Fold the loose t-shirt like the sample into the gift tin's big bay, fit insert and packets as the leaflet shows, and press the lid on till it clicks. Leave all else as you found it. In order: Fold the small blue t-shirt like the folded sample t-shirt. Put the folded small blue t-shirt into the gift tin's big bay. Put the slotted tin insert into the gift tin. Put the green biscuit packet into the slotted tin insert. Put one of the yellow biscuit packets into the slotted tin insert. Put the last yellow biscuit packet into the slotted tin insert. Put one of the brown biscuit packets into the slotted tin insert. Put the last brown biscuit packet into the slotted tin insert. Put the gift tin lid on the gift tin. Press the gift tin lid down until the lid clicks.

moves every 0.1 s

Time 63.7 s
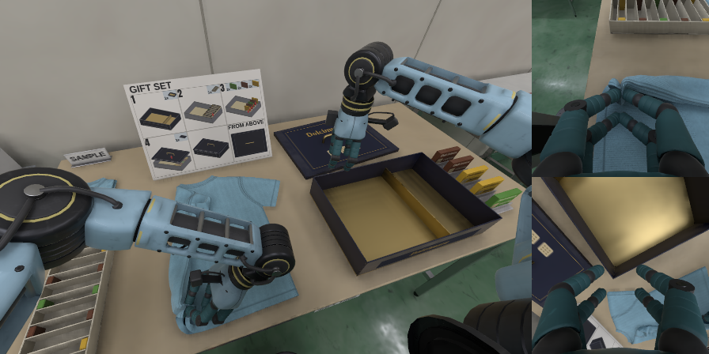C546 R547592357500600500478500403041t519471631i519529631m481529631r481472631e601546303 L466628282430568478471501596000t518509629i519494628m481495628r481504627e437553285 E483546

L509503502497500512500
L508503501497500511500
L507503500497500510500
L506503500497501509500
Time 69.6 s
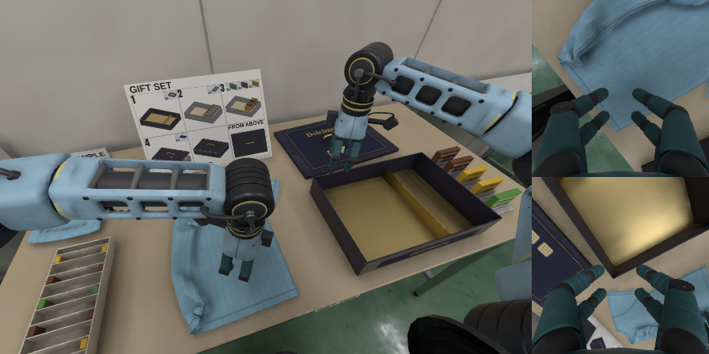C546 R548592357500600500478500403041t519471631i519529631m481529631r481472631e601546302 L489611301490599502527500596031t518523631i519477631m481477631r481524631e421544281 E483546

hold
L498497502
hold
hold
hold
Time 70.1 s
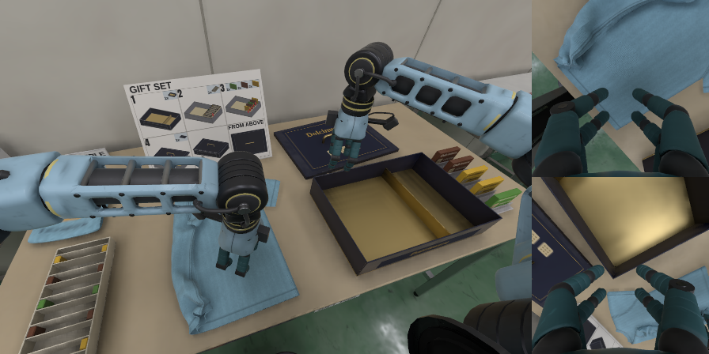C546 R548592357500600500478500403041t519471631i519529631m481529631r481472631e601546302 L488610302492600502531500595031t518523631i519477631m481477631r481524631e419544281 E483546

R496499499500503499500t500501500i500499500m500499500 L501500498500502500500
R493499499500505499500 L503501498500504500500
R490500500500509500500 L504502497500506500500
R488500500500511500500r500501500 L505503497500507499500
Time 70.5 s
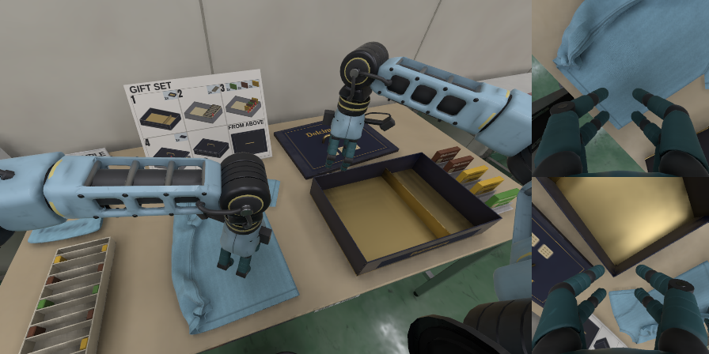C546 R546592357500600500471500404040t519472631i519528631m481528631r481472631e600546303 L489610302492600503535500594031t518523631i519477631m481477631r481524631e420544281 E483546

R486500501500513500500 L506503497500508499500
R485501501500514500500t500501500i500499500m500499500 L507503496499509499500
R483502501500515500500 L508504496499510499500
R482503501500517500500t500502500i500498500r500502500 L509504496499511499500
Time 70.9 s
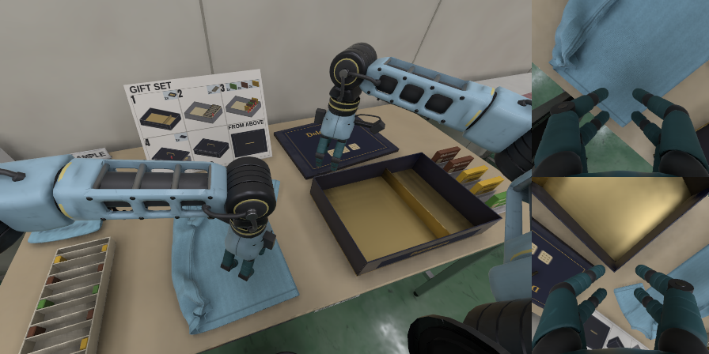C546 R541593358500600499456500410039t519473631i519527631m481527631r481472631e597546306 L492612301494600502545501589031t518523631i519477631m481477631r481524631e422545281 E483546

R481503502500518500500t500501500i500499500r500501500 L509504496500511499500
R480504502501519500500m500499500 L509504496500512499500
R479505503501520500500 L510505495500513499500
R478506503501521500500r500501500 L511505495499514499500
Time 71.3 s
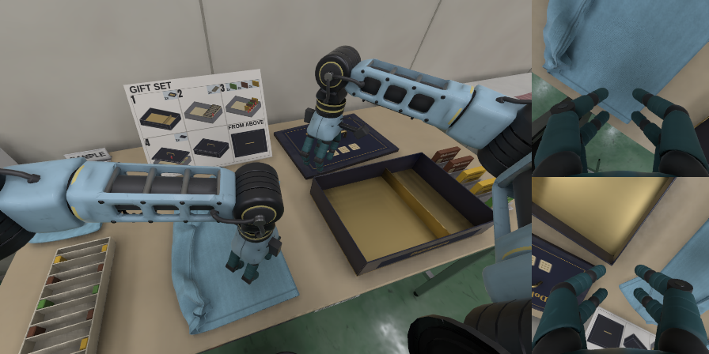C546 R535595359500600500440500420037t519474631i519527631m481527631r481473631e592546309 L495613300495600503555501583031t518523631i519477631m481477631r481524631e424546282 E483546

R477507504500522500500 L511505495499514499500
R477508504500522500500t500501500i500499500m500499500 L511506496499514499500
R477508504500522500500 L511506496499514499500
R477509504501522500500t500502500i500498500m500499500r500502500 L511506495500514499500
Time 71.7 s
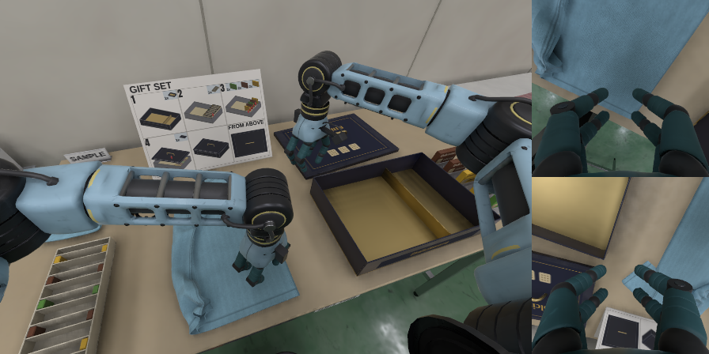C546 R527598361501600499420500441036t519474631i519526631m481526631r481474631e586547312 L499615299496600502570501572031t518523631i519477631m481477631r481524631e427548283 E483546

R477509505501523500500t500501500i500499500r500501500 L512505495500514499500
R478511505501522500500m500499500 L512505495500514499500
R478512505500522500500 L512505495499514499500
R479515505500522500500 L511505495499514499500
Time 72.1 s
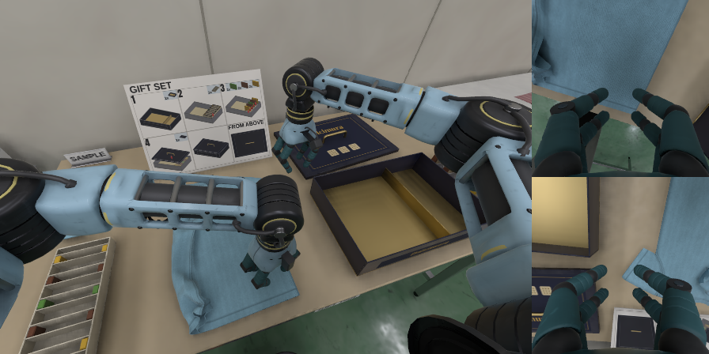C546 R520601363501600499408500460034t519475631i519525631m481525631r481475631e580548315 L503617298497600502579501561031t518523631i519477631m481477631r481524631e430549284 E483546

R479517505501521500500 L510505495499514498500
R480519505501520500500i500499500m500499500 L510505495499514498500
R480519505501519501500 L510505496499513499500
R482519506501519501500 L509505496500512499500
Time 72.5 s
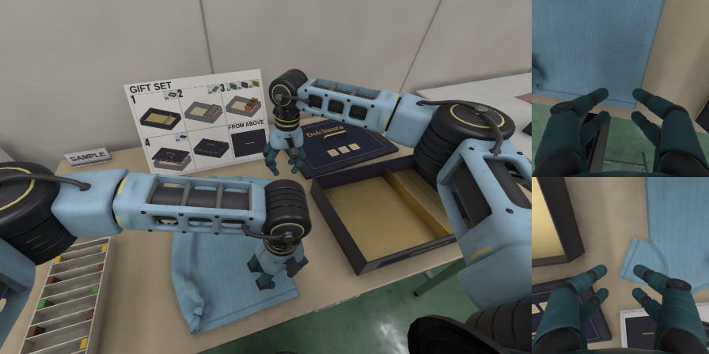C546 R513608365500600499401500486034t519475631i519525631m481525631r481475631e573550318 L507619296499600501589501546031t518523631i519477631m481477631r481524631e433550284 E483546

R483520505501518501500 L509504496500511499500
R485520505501516500500t500501500r500501500 L508503496500510499500
R486518504500514500500 L507503497500509499500
R488516504500513500500 L506503497500508499500
